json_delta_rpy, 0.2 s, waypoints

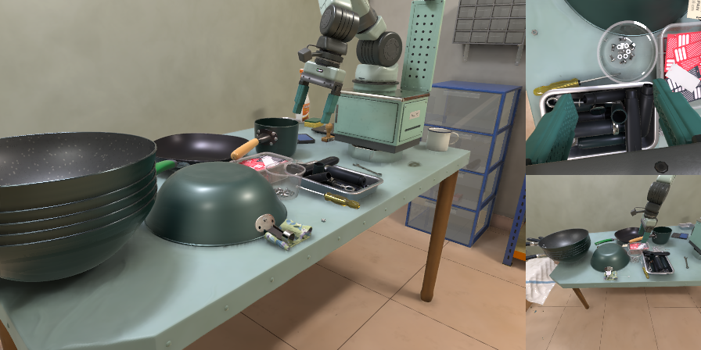R 507 81 929, 20 -14 -97, 11 -98 17, 75. Camera 1301 689 1110, -67 -66 -33, -70 71 2

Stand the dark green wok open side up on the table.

{"arm": {"position": {"x": 42.4, "y": 40.2, "z": -26.0}, "rotation": {"roll": 0.0, "pitch": -0.1, "yaw": 1.5}, "grip": 0.38}}
